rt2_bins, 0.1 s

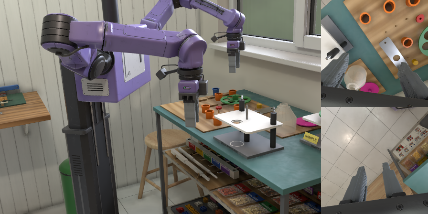R 457 -354 265, 0 0 -100, -7 100 0, 32. L 454 356 265, 0 0 -100, 0 100 0, 94. Base. Camera 750 -1350 634, -35 89 -30, 94 34 -7

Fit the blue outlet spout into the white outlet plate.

0 128 128 128 128 128 128 169 128 128 128 128 128 128 0 139 128 137
